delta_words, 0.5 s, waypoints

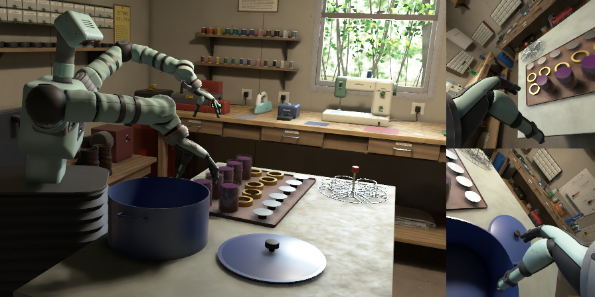R -55 369 1224, 0 100 0, 100 0 -9, 81, tips 13 -10 103, 20 89 104, 6 90 105. L -54 312 1947, 0 100 -4, -100 0 -10, 81, tips 13 10 103, 18 -89 104, 3 -90 105. Base. Camera 571, 1 23 97, 100 -5 0

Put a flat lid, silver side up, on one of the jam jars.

R away 1 tipaway 1t500500500i500500500m499500500 L left 1 up 3 away 4 tipaway 2t500500500i500500500m500500500 B500500500
